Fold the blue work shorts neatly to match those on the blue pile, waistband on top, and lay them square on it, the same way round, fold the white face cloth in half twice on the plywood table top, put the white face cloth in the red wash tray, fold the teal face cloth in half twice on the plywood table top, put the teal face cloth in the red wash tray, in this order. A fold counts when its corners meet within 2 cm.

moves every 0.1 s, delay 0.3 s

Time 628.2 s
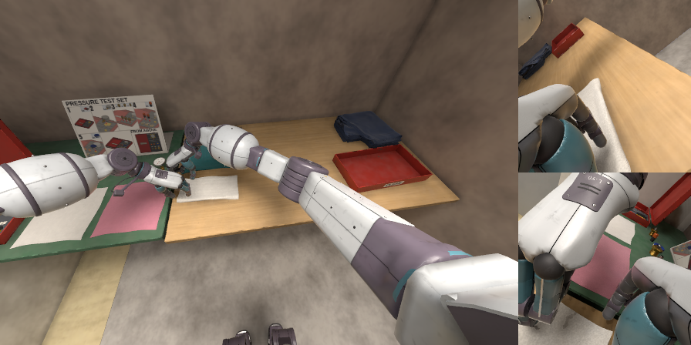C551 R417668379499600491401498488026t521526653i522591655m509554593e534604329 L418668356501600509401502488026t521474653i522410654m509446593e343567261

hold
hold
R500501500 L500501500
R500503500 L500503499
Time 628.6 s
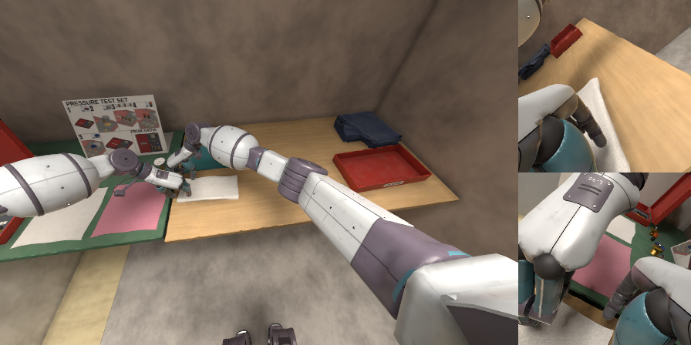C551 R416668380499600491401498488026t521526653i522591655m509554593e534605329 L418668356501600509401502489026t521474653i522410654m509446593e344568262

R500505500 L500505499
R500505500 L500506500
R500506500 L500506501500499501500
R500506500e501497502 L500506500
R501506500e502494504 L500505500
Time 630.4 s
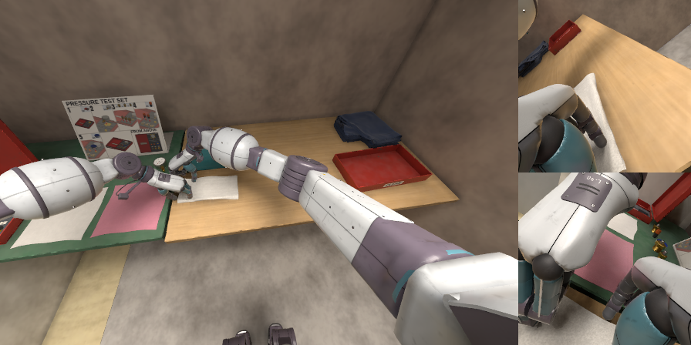C551 R416673380499600491401498488026t521526653i522591655m509554593e534603329 L418673356500600509401502488026t521474653i522410655m509446593e344570262

R500503500 L500502500
hold
R500503500t500499500 L500503500
hold
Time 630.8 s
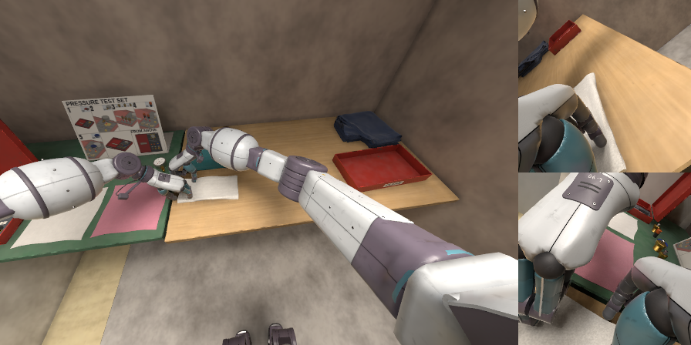C551 R416673380499600491401498488026t521526654i522591655m509554593e533603329 L418673356501600509401502488026t521474653i522410655m509446593e344570262

hold
Li499499500
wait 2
Rt500504500i500496500 Lt500496500i500503500
Rt500506500i500494500 Lt500494500i500505500
Li501505500
R500503500t500506500i501494500 L499503500t500495500i501506500
Rt500506500i501494500 Lt500496500i501506500
Rt500506500i501494500 Lt500496500i501506500
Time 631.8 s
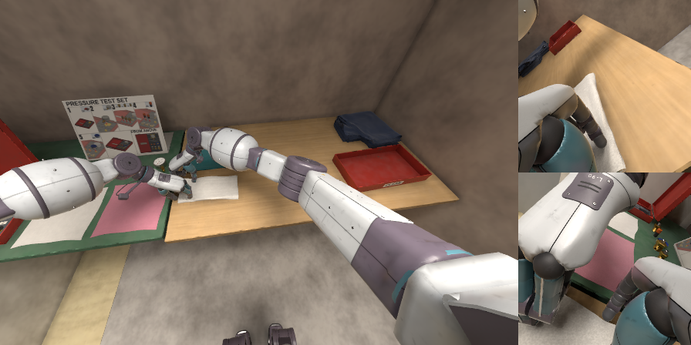C551 R416673380500600491401498488023t521527654i522587655m509554593e533603329 L418673356501600509401502488022t521471653i522411655m509446593e344570262

Rt500507499i501494500 Lt500496500i501507500
Rt500507499i500494500 Lt500496500i501507500
Rt500507499i500494500 Lt500496500i501508500
R499502500i501494500 Lt500496500i501503499
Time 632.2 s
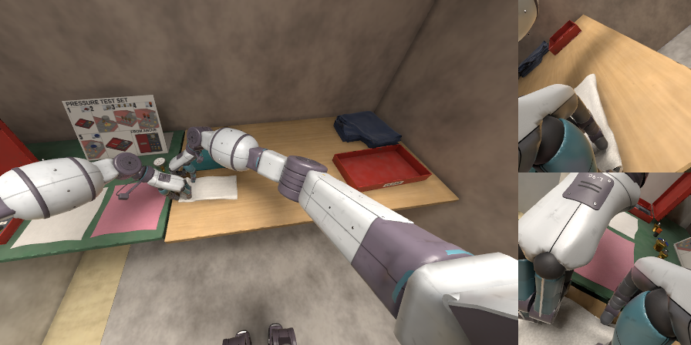C551 R416673380500600491401499488015t521532654i523580655m509554593e533603330 L418673356501600509401502488015t521466653i523415655m509446593e344570263

Rt500505500i501494500 Lt500495500
R499503500t500505500i501494500 Lt500495500
Rt500505500i501493500 Lt500495500i500501500
Rt500507499i501493499 Lt500495500i500501500
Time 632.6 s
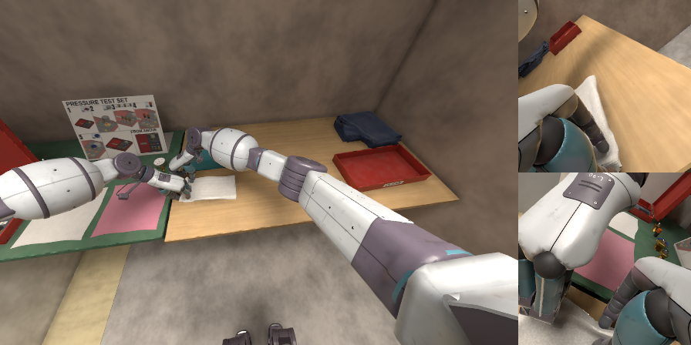C551 R416673380499600491401498488005t521538653i524573655m509554593e533603329 L418673356501600509401502488008t522462653i523420656m509446593e344570262

Rt500502499i501492498 Lt500494500
Rt500507498 Lt500494500
Rt501519495i503482494m500500497 Lt500494500
Rt503530490i505472488m500499496 Lt501493499
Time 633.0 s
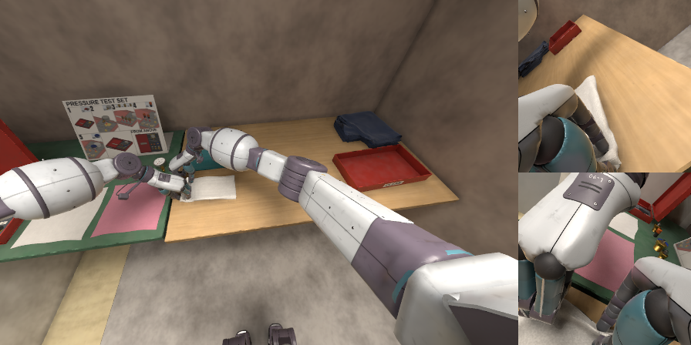C551 R416673380499600491401498488000t522540654i525568656m509554593e533604329 L418673356501600509401502488004t521457654i523419655m509446593e344570263

Rt503533487i506469485m500499496 Lt501493499
Rt503533487i506468485m500500496 L499503500t501494498i501506499
Rm500500496 Lt502485494i502517495m500500497
R500503501m500500496 Lt504475489i505527490m500501496
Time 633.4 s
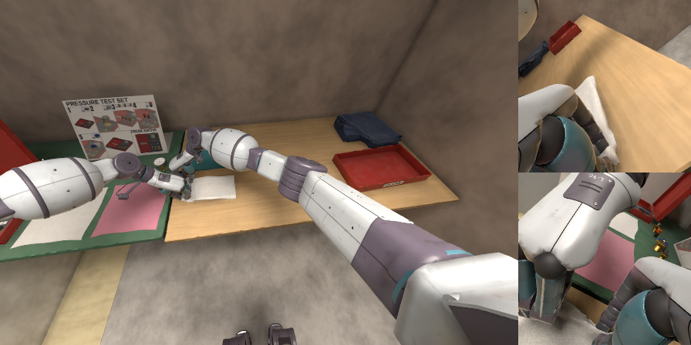C551 R416673380499600491401498488000t522542654i525565655m509554591e533604329 L418673356501600509401502488000t520451654i523419655m509446593e344570262

Rt503533487m500500496 Lt504473487i505530488m500501496
Rm500500496 L499503499t504474488i505528489m500500496
Rm500500496 Lm500500496
Ri506468485m500501497 Lm500500496
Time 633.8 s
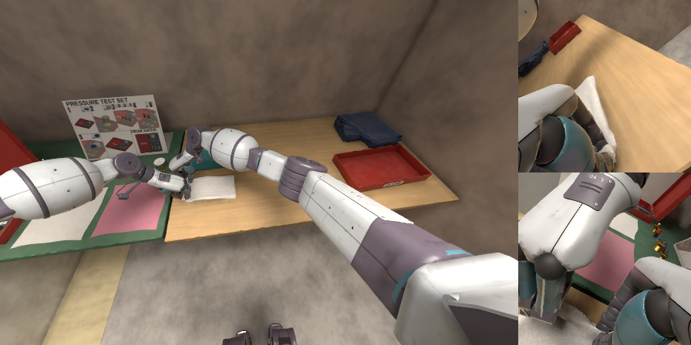C551 R416673380499600491401498488000t522543654i525564655m509553586e533604329 L418673356501600509401502488000t521444652i523422654m509446591e344570262

Rm500501498 L499504499m500500496
Rt503534487m500502498 Lm500500496
R500504501i506468484 Lm500500496
Lm500500497
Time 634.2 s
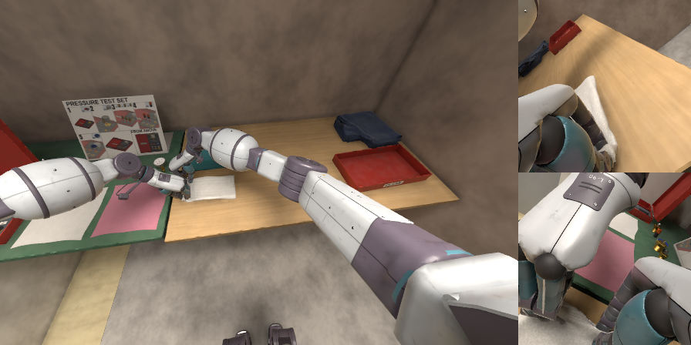C551 R416673380499600491401498488000t522543654i525564655m509554581e533604329 L418673356501600509401502488000t521444652i523422654m509446586e344570262

Rt503535486 Lm500499497
hold
R500503501 Lm500499499
hold
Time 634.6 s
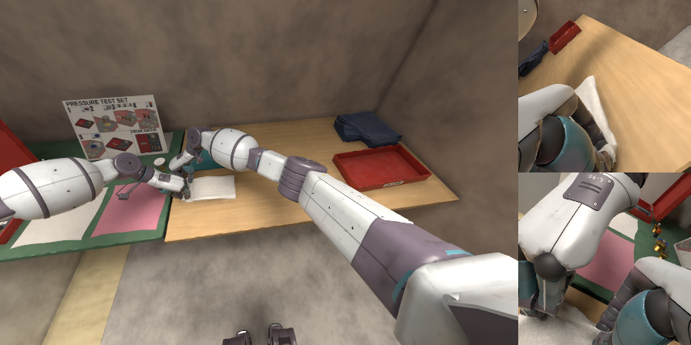C551 R416674380499600491401498488000t522543654i525564655m509556579e533604329 L418673356501600509401502488000t521444652i523422654m509446581e344570262

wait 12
R500501500 L500501499
R500497500 L500497499
R501495500 L501495500499501500500
R501493500 L501493500
R501492500 L502492500
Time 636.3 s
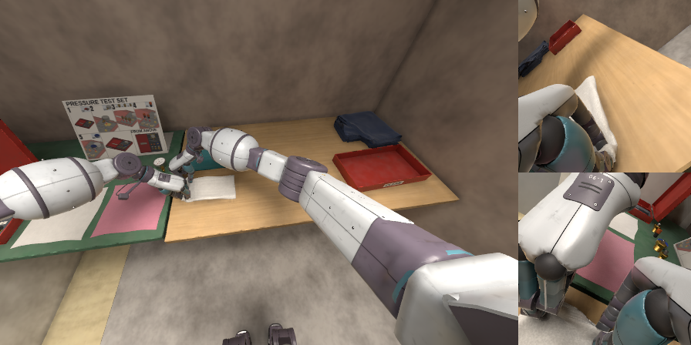C551 R416673379499600491401498488000t522544654i525565655m509556579e534604329 L418673356500600509401502488000t521444652i523422654m509445579e344570262

R501493500500500499500 L501492500
R501496500
R500499500500500500500
L500501500
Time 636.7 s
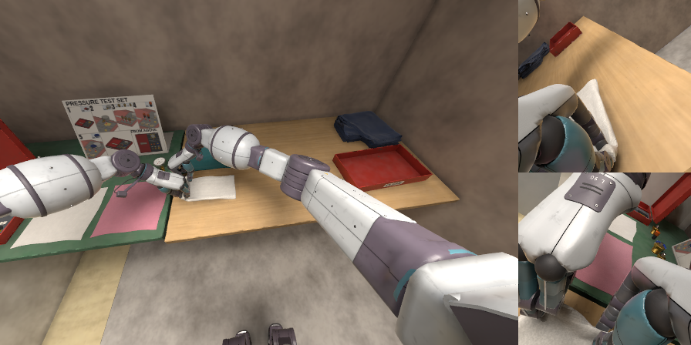C551 R417670379499600491401498488000t522544654i525565655m509556579e535603330 L418669356501600509401502489000t521444652i523422654m509445579e344569262

hold
R500500500 L501499499
R503497500 L503497499
R505493500 L505494500
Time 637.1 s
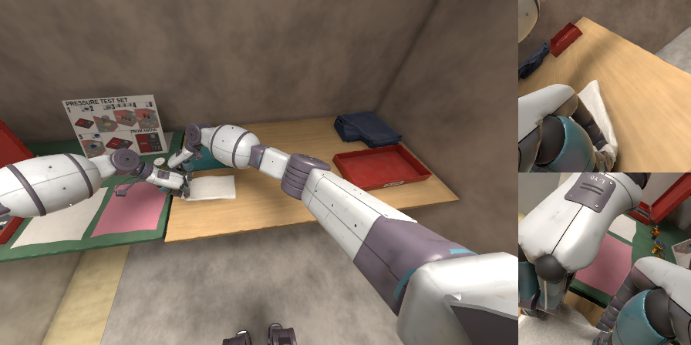C551 R417669379500600491401499489000t522544654i525565655m509556579e536602330 L418669356501600509401502489000t521444652i523422654m509445579e344569262

R507492500 L507492501
R507492500 L508491500
R507492500 L507492500
R506492500 L506492500
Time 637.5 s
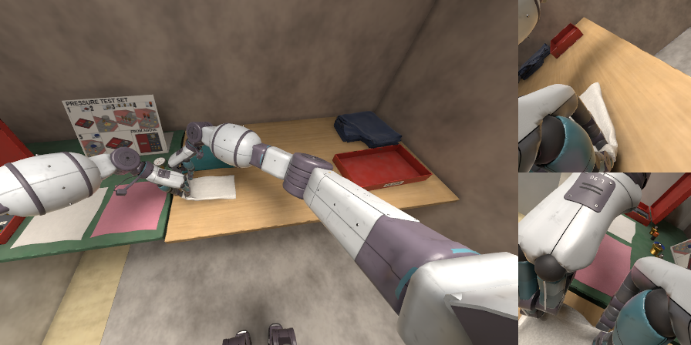C551 R418667379500600491401499489000t522544654i525565655m509556579e537602331 L420667356501600509401502489000t521444652i523422654m509445579e344568262

R506492500 L507492501
R506493500 L506492501
R504495500 L504495501
L502498500
